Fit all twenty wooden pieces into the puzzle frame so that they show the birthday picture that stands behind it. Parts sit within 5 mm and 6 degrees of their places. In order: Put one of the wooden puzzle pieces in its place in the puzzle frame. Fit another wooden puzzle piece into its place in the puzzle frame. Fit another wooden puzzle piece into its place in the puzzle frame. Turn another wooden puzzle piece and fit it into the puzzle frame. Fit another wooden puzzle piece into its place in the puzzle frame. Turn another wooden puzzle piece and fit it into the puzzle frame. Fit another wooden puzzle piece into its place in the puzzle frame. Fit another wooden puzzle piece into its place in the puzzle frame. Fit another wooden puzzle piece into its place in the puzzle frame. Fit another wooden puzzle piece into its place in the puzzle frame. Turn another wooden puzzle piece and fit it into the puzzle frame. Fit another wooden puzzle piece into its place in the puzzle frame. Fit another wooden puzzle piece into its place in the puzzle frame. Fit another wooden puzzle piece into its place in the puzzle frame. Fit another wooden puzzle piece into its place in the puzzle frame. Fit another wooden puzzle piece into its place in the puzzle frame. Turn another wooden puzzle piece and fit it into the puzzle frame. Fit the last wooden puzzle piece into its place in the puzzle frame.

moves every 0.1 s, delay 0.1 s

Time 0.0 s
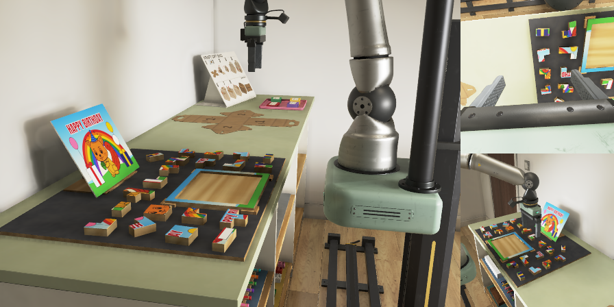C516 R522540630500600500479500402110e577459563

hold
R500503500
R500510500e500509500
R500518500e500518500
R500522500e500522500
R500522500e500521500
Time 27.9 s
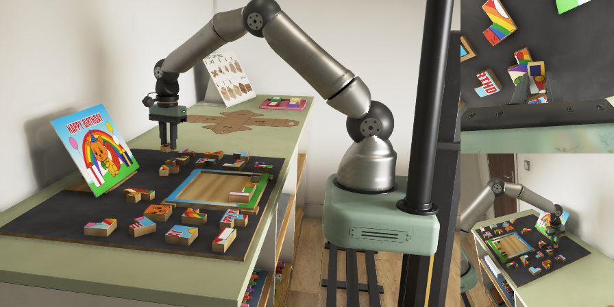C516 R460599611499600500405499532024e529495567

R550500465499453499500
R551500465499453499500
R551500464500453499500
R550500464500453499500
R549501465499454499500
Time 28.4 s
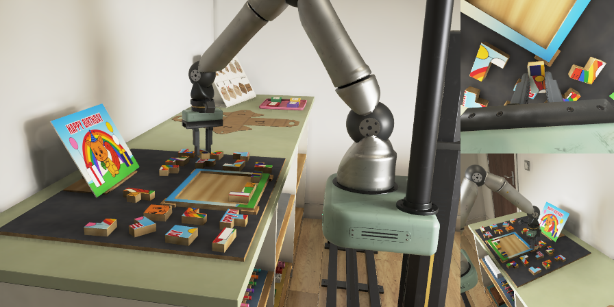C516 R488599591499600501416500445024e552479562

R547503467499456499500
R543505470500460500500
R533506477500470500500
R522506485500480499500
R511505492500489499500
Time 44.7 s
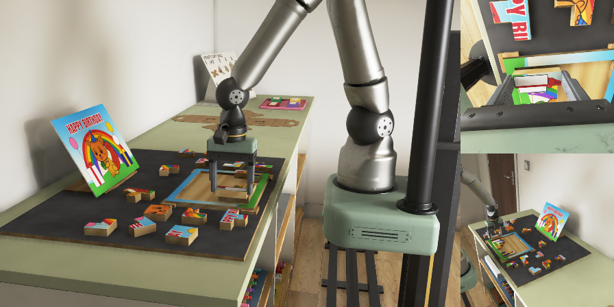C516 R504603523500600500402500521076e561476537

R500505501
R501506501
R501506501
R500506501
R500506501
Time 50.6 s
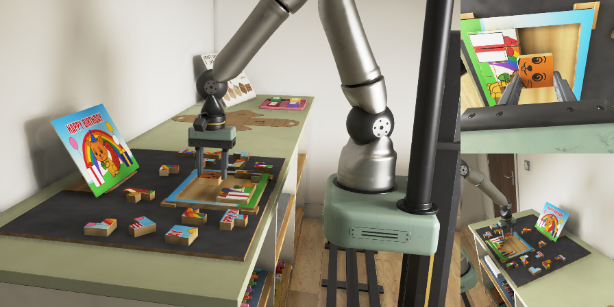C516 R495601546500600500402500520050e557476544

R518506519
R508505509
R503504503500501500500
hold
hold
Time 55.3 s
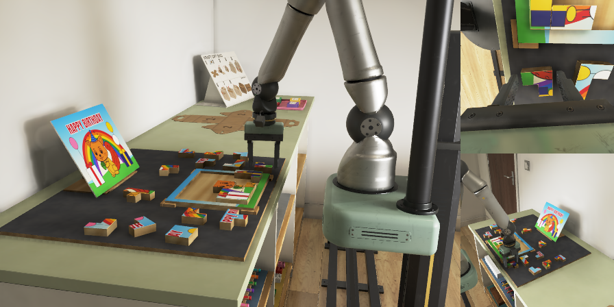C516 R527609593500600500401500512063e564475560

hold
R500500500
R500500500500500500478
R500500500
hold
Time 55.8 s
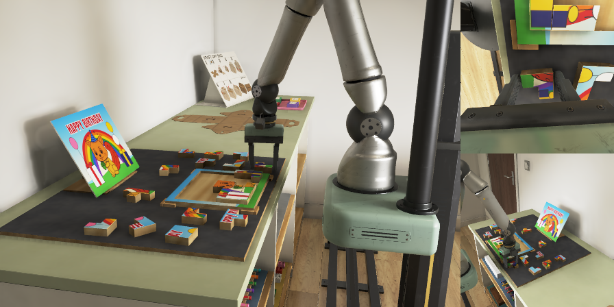C516 R527609593500600500401500512050e563475560

hold
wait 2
R500492500
R500484499
R498480495
R496480490500501500500
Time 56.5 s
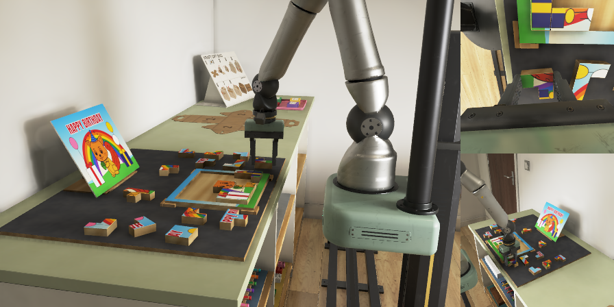C516 R527604592500600500401500512050e569473558

R492484479500502500500
R489489469499503500500
R486495461499503500500
R484500456500503500500
R484503456500504500500
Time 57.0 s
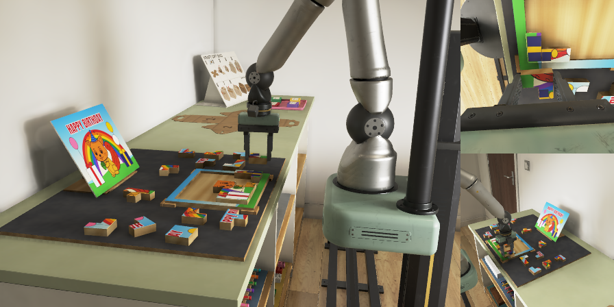C516 R521599575500600500401500517050e575471553

R486505461500504500500
R489506470
R492506479499501500500
R496505490
R499504497
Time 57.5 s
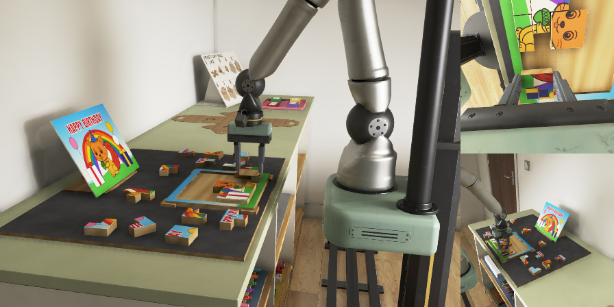C516 R515602560500600500402500521050e571472550

hold
hold
hold
R500501500500501500500
R500503500
R500505500
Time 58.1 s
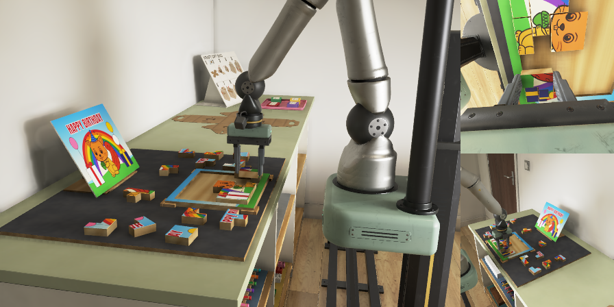C516 R515603560500600500402500522050e570473550

R500506500
R500506501
R500506501
R501506501
R501506501
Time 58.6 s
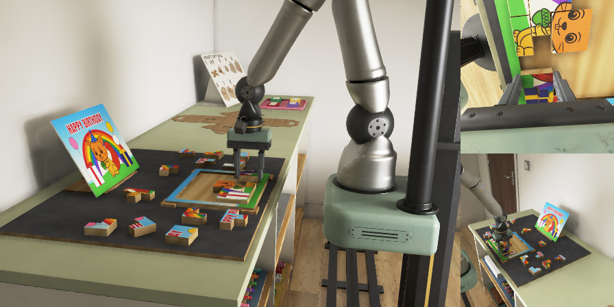C516 R516606561500600500402500522050e566473550

R501505500
R501504500
R501502500
hold
hold
R500500500500500500510
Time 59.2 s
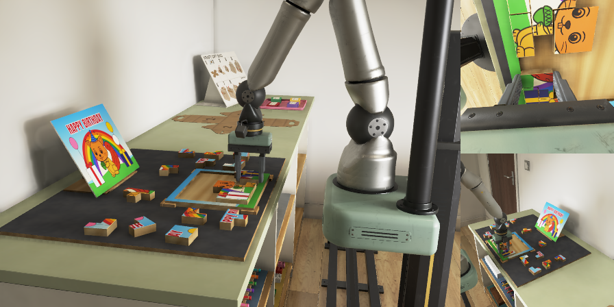C516 R516608561500600500402500522050e565474550

R500500500500500500506
hold
hold
hold
R500495500
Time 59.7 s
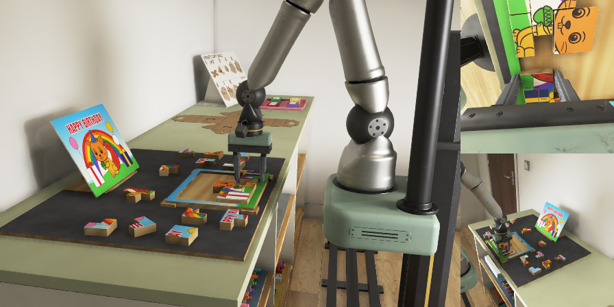C516 R516608561500600500402500522056e565474550

R499489499500499500500
R497485495500496500500
R493484488500491500500
R486487477500482500500
R479492467500474500507
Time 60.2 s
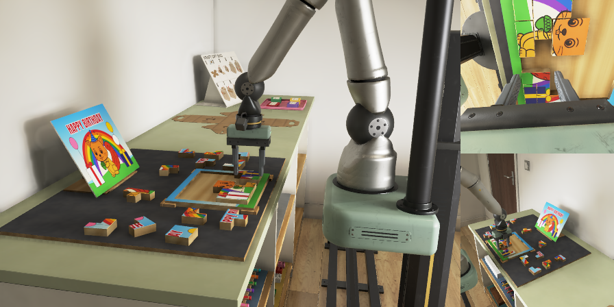C516 R514601557500600500401500511056e570472549

R473497458500467500500
R471499453500463500500
R470500450500462500500
R469500450499462500500
R469501451499462500500
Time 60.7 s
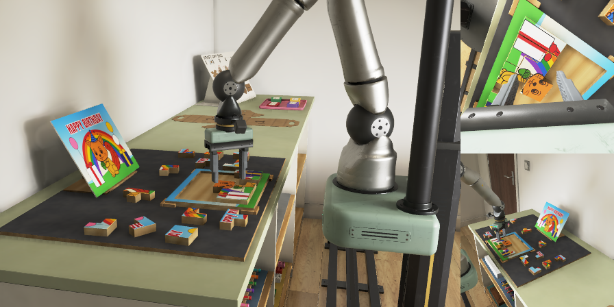C516 R499600532500600500415501448063e558476542

R470502451500462500500
R472503453500464500500
R474505458499468501500
R480506468499475501500
R486506478500483500500
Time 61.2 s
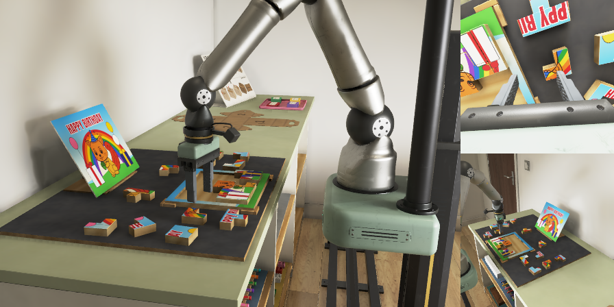C516 R483602507500600500466500406063e544484535

R493505489500491500500
R498504497
R500502500
hold
hold
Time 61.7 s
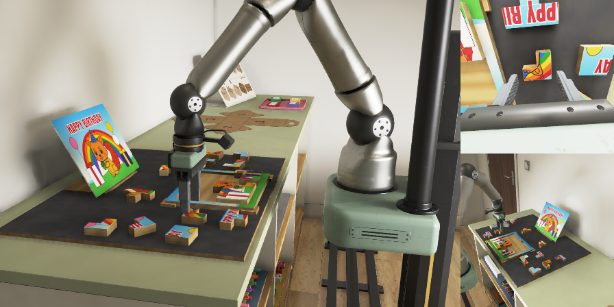C516 R481604503500600500477500403063e541486534

hold
R500507500
R500514500
R500516500
R500512500
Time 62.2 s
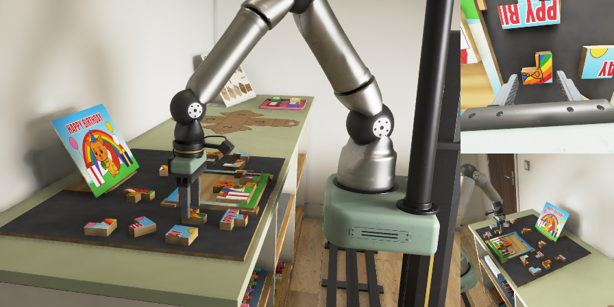C516 R481608503500600500477500403063e539487533

R500507500
hold
hold
R500499500500500500478
hold
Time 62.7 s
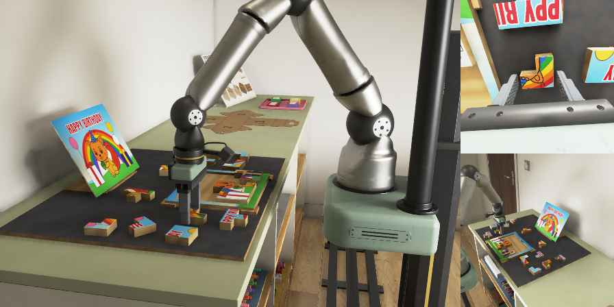C516 R481610503500600500477500403051e538488533

hold
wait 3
R500493500
R500485501
R501479506
R502479514
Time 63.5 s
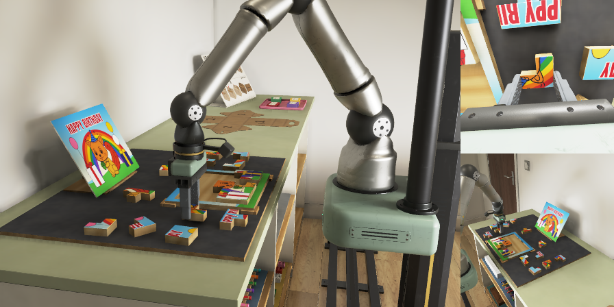C516 R481606503500600500477500403050e541486534

R505484526
R507490538
R509495548500499500500
R510499553
R510503552
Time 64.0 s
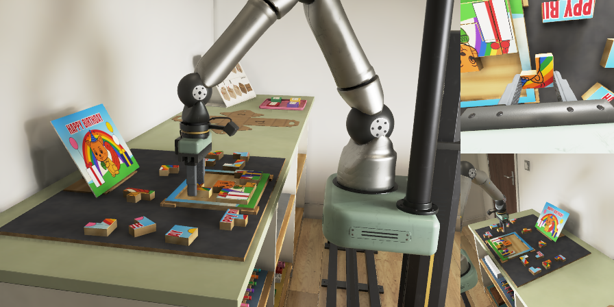C516 R484599523500600500478500402050e549480544

R510505547
R508506536
R505506524
R502505513
R501504505
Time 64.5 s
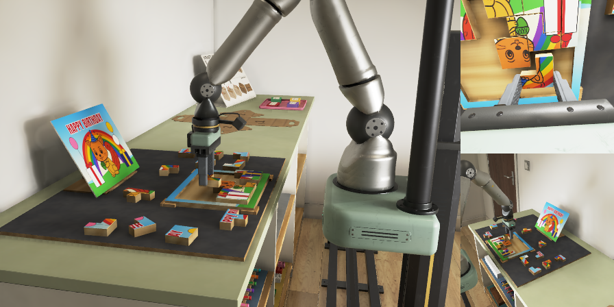C516 R488602543500600500478500402050e551479550

hold
hold
hold
R500501499
R500503500500499500500
R500505500
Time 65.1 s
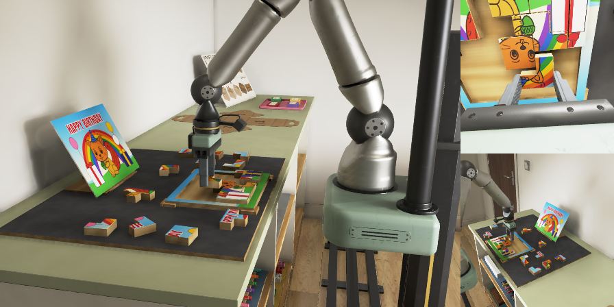C516 R488603543500600500478500402050e550479550

R500506500
R501508500
R502509501
R502508501
R501506500
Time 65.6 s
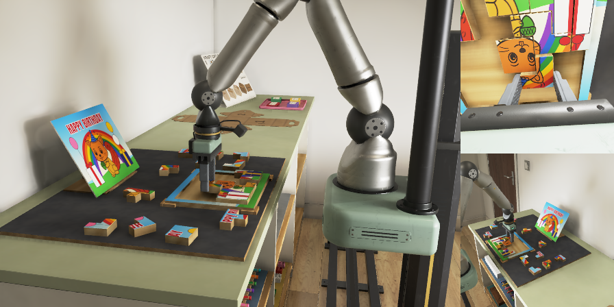C516 R489607543500600500479500402050e548480550

hold
R500501500
hold
hold
R500500500500500500510
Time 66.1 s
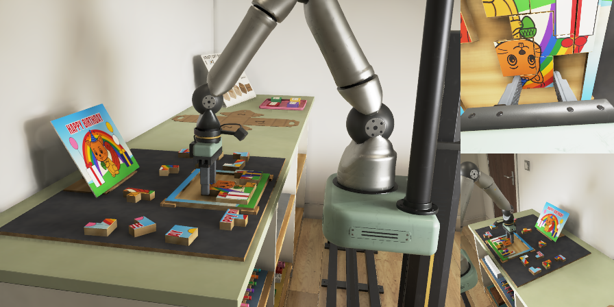C516 R489609543500600500479500402050e547481550

R500500500500500500506
hold
hold
R500496500
R500491500
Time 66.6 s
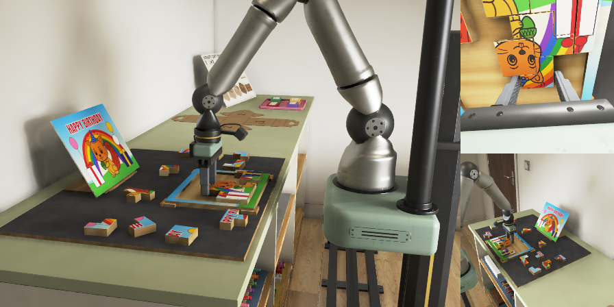C516 R489608543500600500479500402056e547481550

R498486498
R494483494
R486484487
R478489478500499500500
R469495468500499500481
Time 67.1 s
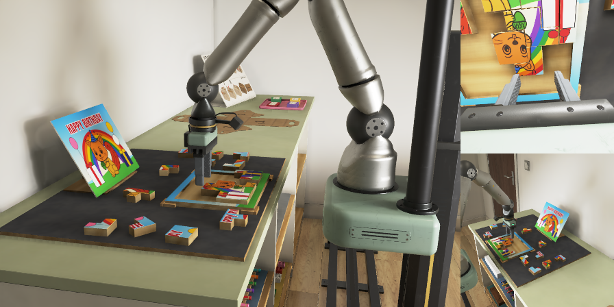C516 R483600538500600500479500402056e549480548

R461498461500498500500
R457500458
R457501457500499500500
R458501457500498500500
R457500457
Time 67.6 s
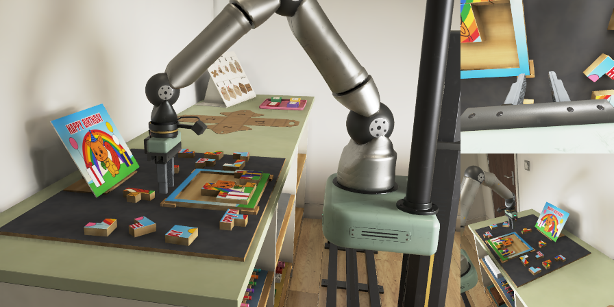C516 R461600515501600501482501402037e532491539

R457500456499498501500
R457501456499498501500
R458502459
R460504461500499501500
R467506468500498501500
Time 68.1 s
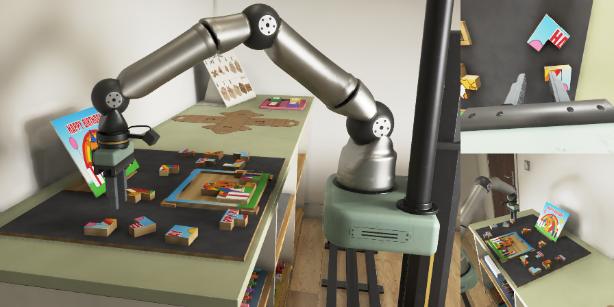C516 R438601492500600500485500401037e516512526

R476507477
R486506486
R494505493
hold
R499500501
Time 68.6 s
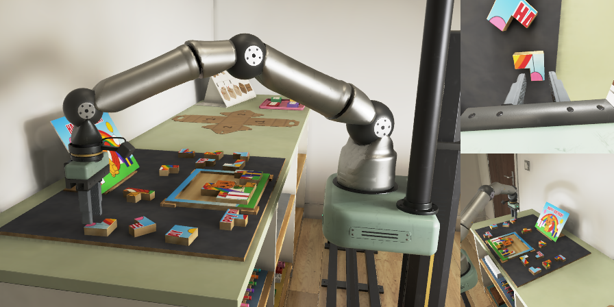C516 R431604485500600500486500401037e511523521

hold
hold
R499506500500501500500
R499513499500502500500
R500515499500502500500
R500511500
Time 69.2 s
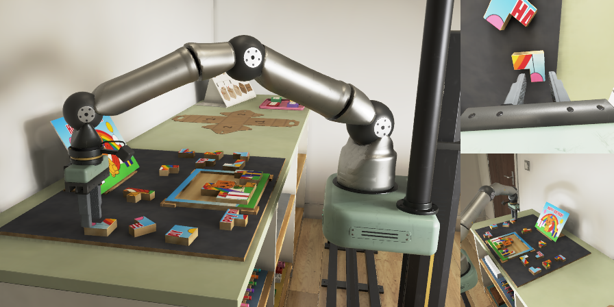C516 R430607484500600500484500401037e510524520

R500506501
hold
R500500500
R500500500500500500478
hold
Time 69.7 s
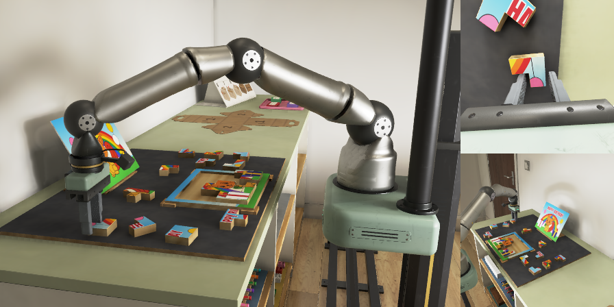C516 R431610485500600500484500401037e510525520

hold
hold
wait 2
R500492500
R500484500
R505479504
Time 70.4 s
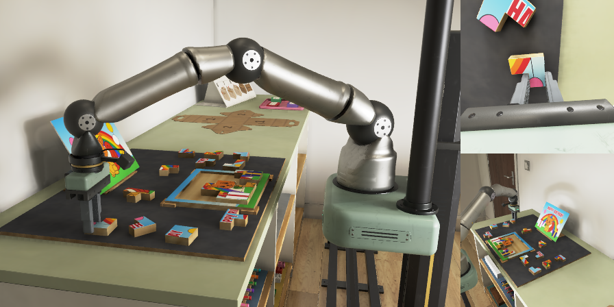C516 R430607485500600500484500401024e510524521

R511480509
R522483517500501500500
R532489524e521459521
R540494531500501499500
R544498535500501499500
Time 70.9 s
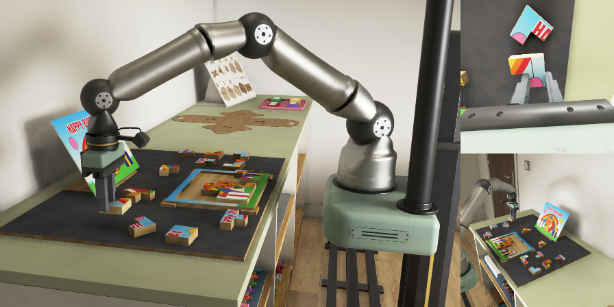C516 R442599493499600500483500402024e520505529

R547500537500501499500
R548500537500501499500
R548501537500502499500
R547501536
R545503535
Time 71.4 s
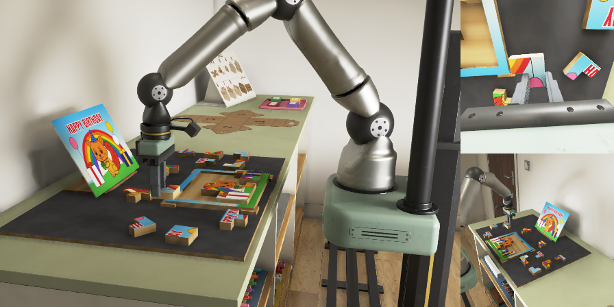C516 R467599514500600499480499402024e538486540

R540505531501501499500
R530506523
R521506516500501500500
R511505509
R504504503
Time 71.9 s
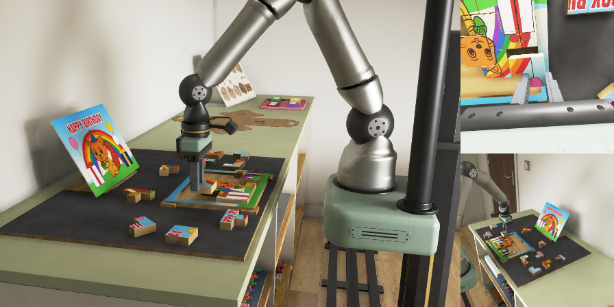C516 R485602527500600500479500402024e548481545

hold
hold
hold
R499501500
R499503501
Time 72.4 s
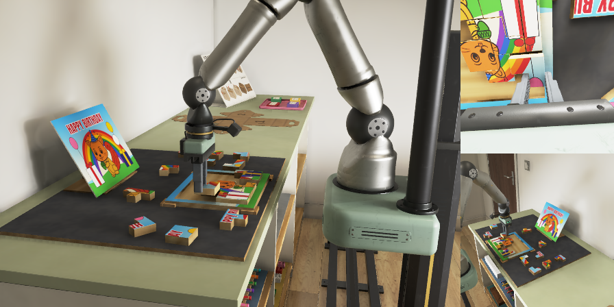C516 R485603527500600500479500402024e547481545

R500505501
R501506500
R501506500
R502506501
R502506501
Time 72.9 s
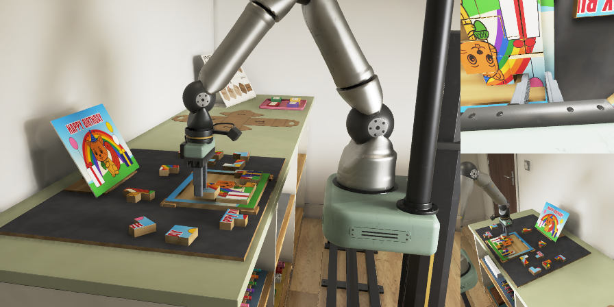C516 R485606527500600500479500402024e545482545

R500505500
R499505499
R500504499
R500502499
hold
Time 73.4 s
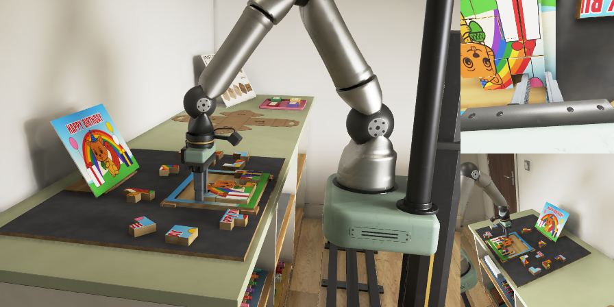C516 R485608527500600500479500402024e544483544

hold
R500500500500500500510
R500500500500500500506
hold
hold
hold
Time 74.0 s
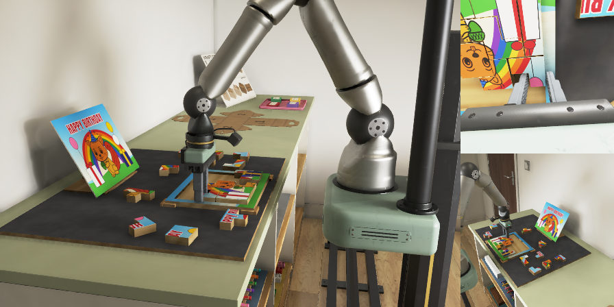C516 R485608527500600500479500402030e544483544

R500495500
R500489500500499500500
R497484505500495500500
R494484512500490500500
R488488523500480500500
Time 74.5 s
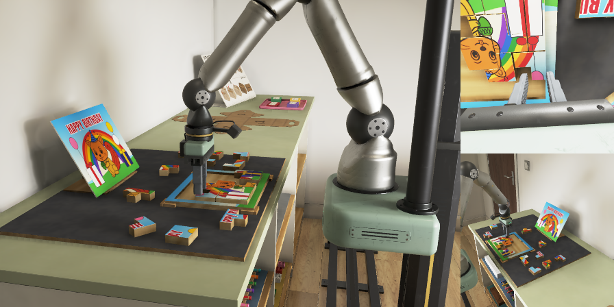C516 R484602530500600500486500401030e547481546

R482492533500470500507
R478496543500463500500
R476499548500458500500
R474500550500456500500
R474501550500456500500
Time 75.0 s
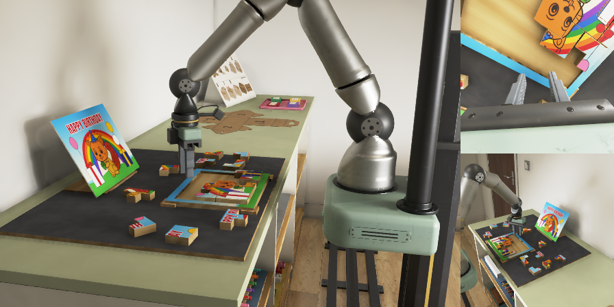C516 R472600553500600500554500416037e542484560

R474501550500456500500
R474501549500456500500
R476503547500458500500
R478505542501462501500
R483507533500471501500
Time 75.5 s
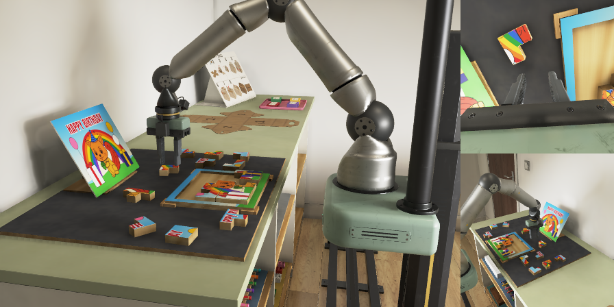C516 R458601579500600500598500480037e534494578

R489507522500481500500
R494505511500490500500
R498504503501496501500
hold
R500500500500500500500
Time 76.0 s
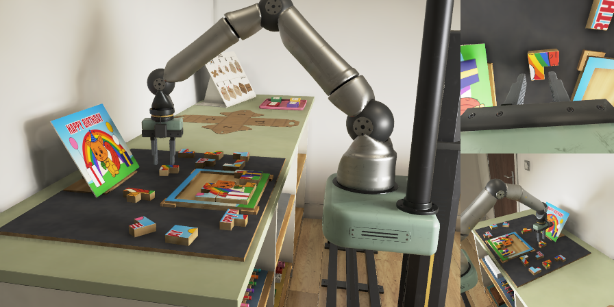C516 R455604585500600500600500499037e532498583

hold
hold
R500508499
R500515499
R500516500
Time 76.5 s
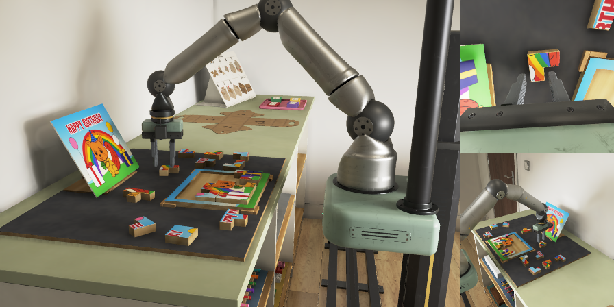C516 R455607585500600500600500499037e531499583

R500512500
R500507500
hold
hold
R500500500500500500478
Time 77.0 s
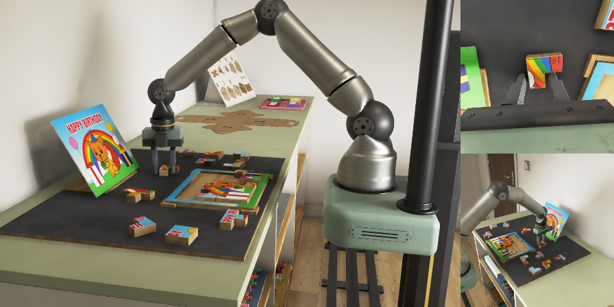C516 R455610585500600500600500499037e530501584

hold
hold
hold
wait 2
R500492500
R500484499500501500500
